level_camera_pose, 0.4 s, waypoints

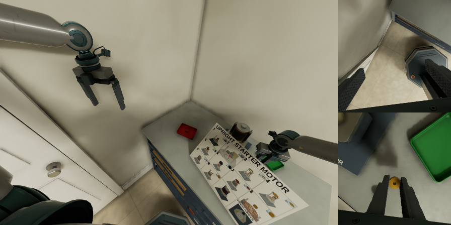R 550 706 302, 0 100 0, 91 0 -41, 23. L -274 319 400, 0 100 0, 98 0 -21, 128. Base. Camera 1609, 0 68 74, 100 0 0
R638677326500600500591500459023 L431580350500600500598500479128 B500500500

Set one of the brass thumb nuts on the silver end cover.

R635638333500600500596500470000
